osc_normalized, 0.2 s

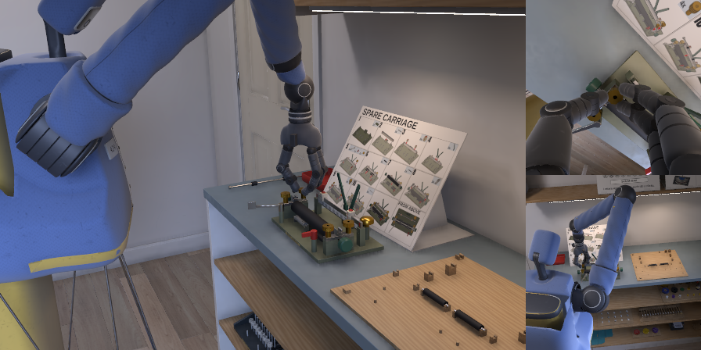R 632 -5 95, 0 0 -100, 80 -60 0, 14, tips 0 -19 176, 15 18 177, -15 16 177. Base. Camera 323 -1454 597, 13 94 -30, 99 -15 -5

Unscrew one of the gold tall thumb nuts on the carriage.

[-0.004, -0.005, 0.005, -0.001, 0.005, 0.582, 0.82, 0.000, -0.049, 0.014, 0.000, 0.025, 0.006, 0.000, 0.025, 0.006, 0.000, 0.000, 0.000]
